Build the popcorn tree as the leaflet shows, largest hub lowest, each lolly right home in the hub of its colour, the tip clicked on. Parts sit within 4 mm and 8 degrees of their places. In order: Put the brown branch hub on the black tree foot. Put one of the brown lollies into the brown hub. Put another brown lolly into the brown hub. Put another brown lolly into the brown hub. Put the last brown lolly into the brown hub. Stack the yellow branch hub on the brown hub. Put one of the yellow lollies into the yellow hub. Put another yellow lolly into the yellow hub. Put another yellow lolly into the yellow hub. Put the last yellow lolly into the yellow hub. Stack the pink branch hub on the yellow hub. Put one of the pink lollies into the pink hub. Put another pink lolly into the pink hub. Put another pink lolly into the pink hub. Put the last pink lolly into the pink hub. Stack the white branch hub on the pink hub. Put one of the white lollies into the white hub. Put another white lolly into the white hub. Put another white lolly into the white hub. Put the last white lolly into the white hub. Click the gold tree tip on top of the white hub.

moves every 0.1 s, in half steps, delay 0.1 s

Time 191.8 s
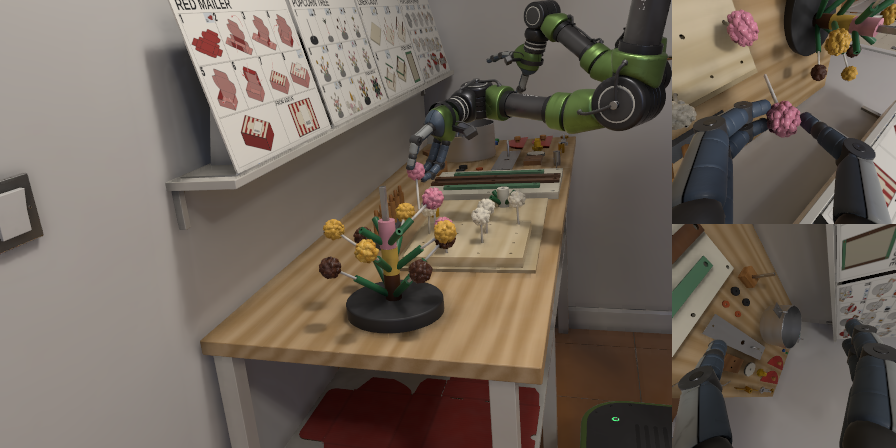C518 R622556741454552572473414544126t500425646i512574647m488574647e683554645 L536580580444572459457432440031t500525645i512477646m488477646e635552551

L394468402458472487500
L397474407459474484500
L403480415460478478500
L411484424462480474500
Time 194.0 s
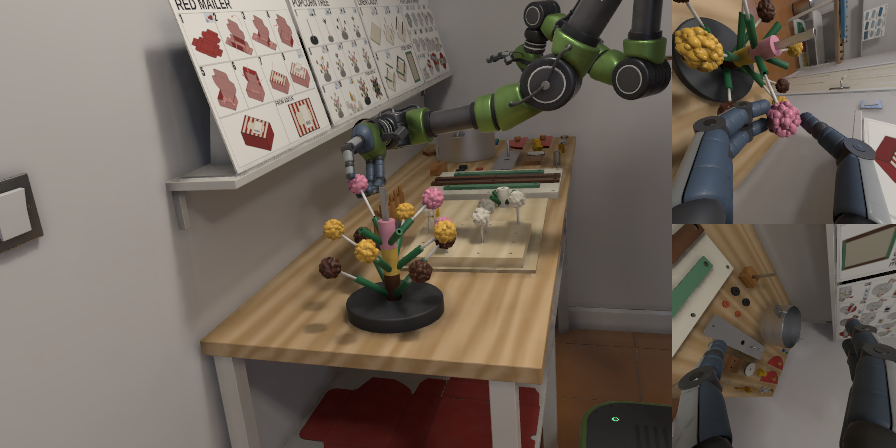C518 R622556741454552572473414544126t500425646i512574647m488574647e684554645 L507576547473551418453419465031t500525645i512477646m488477646e604541560

L502500496
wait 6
L502500496
hold
L503502493
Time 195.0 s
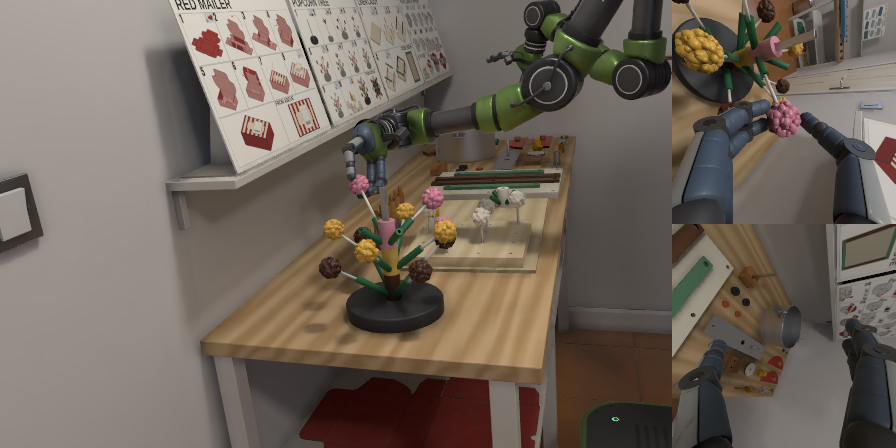C518 R622556741454552572473414544126t500425646i512574647m488574647e684554645 L507576547473551418453419465031t500525645i512477646m488477646e605541560

L503502493
L503502493
L503502493
L503502493
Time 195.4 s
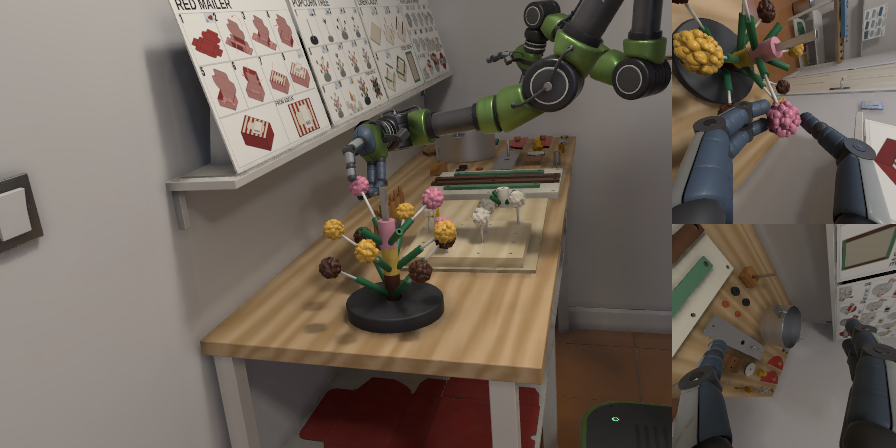C518 R622556741454552572473414544126t500425646i512574647m488574647e684554645 L507577546473551418453419465031t500525645i512477646m488477646e605541559

hold
hold
hold
L505506490
L508512483
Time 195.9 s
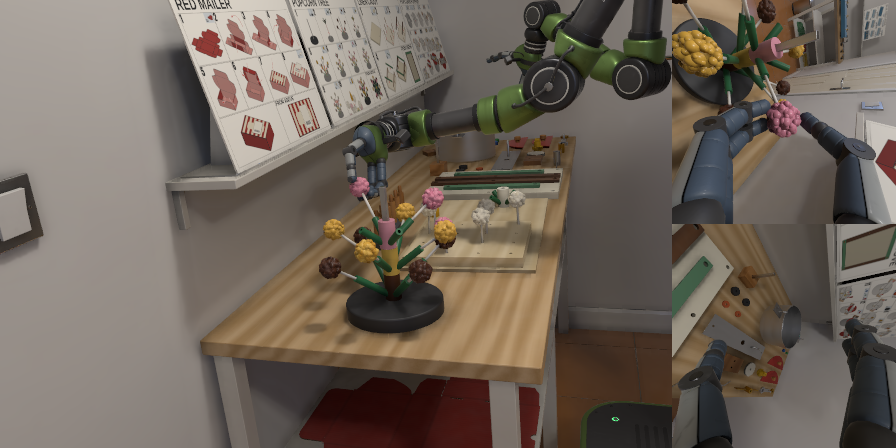C518 R622556741454552572473414544126t500425646i512574647m488574647e684554645 L507577545473551418453419465031t500525645i512477646m488477646e605542559

L513518475
L514518474
L513518475
L510514479
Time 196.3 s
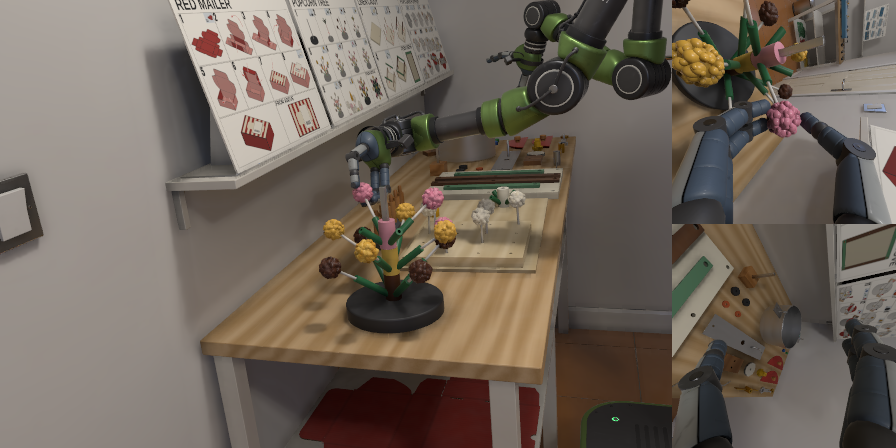C518 R622556741454552572473414544126t500425646i512574647m488574647e684554645 L509580542473551418453419465031t500525645i512477646m488477646e607543558

L507510486
hold
hold
Lt500491498m500509497
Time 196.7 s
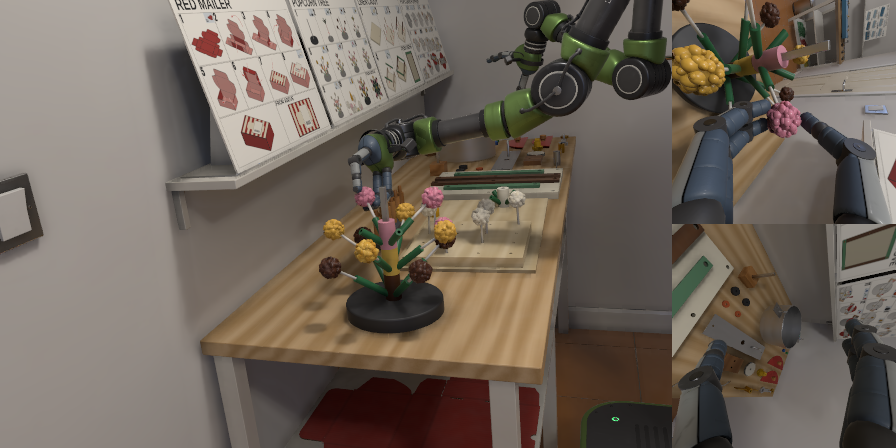C518 R622556741454552572473414544126t500425646i512574647m488574647e684554645 L510581541473551418453419465031t500525645i512477646m488477646e608543556

Lt500490498i500506498m500510497
Lt500489497i500507498m500511497
Lt500492498i500505499m500508498
L502500496t500497500i500501500m500503500
L501500497t500501500i500499500m500499500
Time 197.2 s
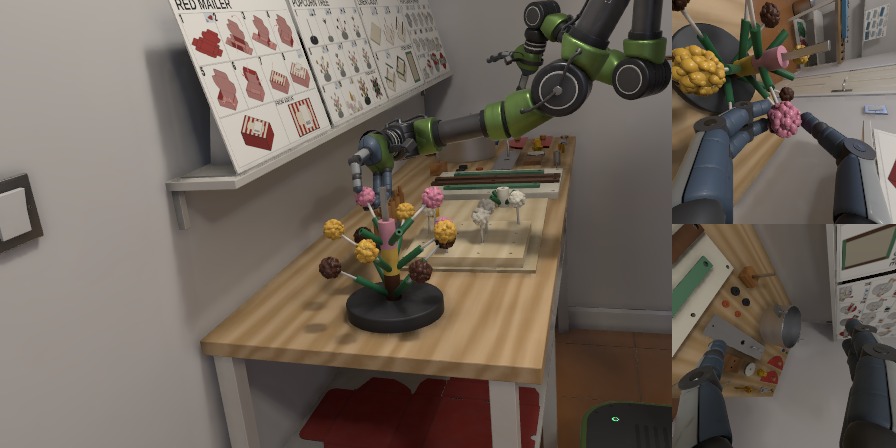C518 R622556741454552572473414544126t500425646i512574647m488574647e684554645 L510581541473551418453419465031t500525645i512478646m488477646e608544556

Lt500502500i500497500m500498500
Lt500503500i500496500m500496500
Lt500504500i500495500m500495500
L502498499t500506500i500493500m500493500
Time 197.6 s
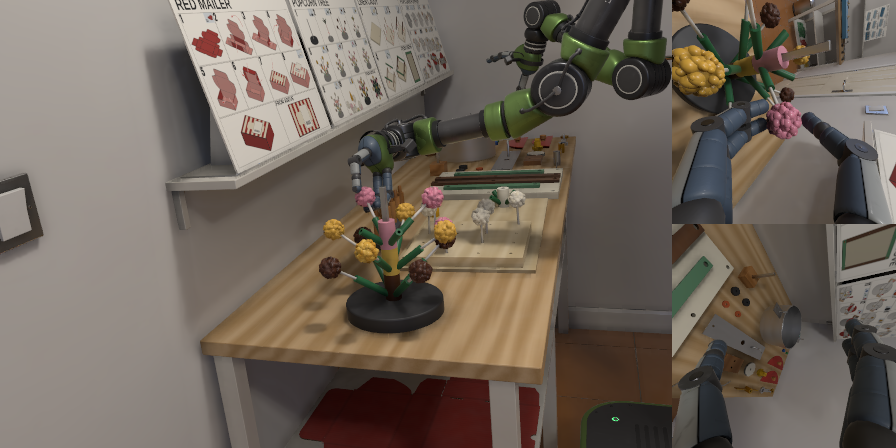C518 R622556741454552572473414544126t500425646i512574647m488574647e684554645 L510581540473551418453419465037t500528645i512475646m488474647e608543556

Lt500504500
hold
hold
hold
L517484515
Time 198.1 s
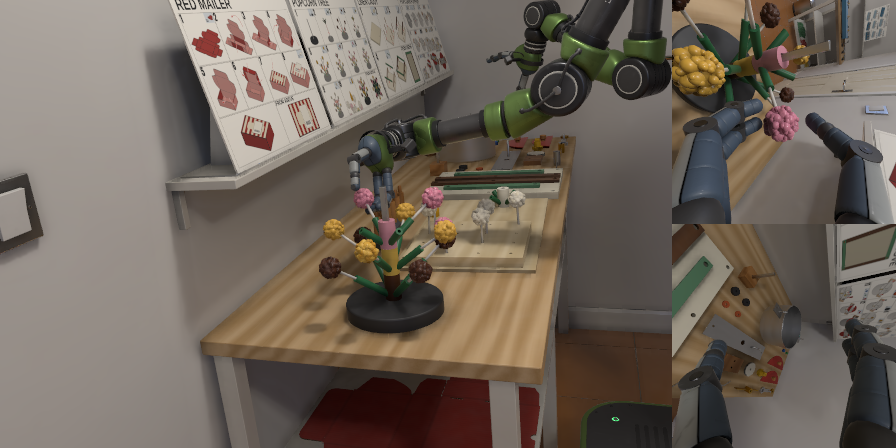C518 R622556741454552572473414544126t500425646i512574647m488574647e684554645 L510581540473551418453419465047t500533645i512469646m488468647e608543556

L532472534503502501500t500502500i500498500m500498500
L550466566510506501500
L563470590517508501500i500498500
L570482612525512503500
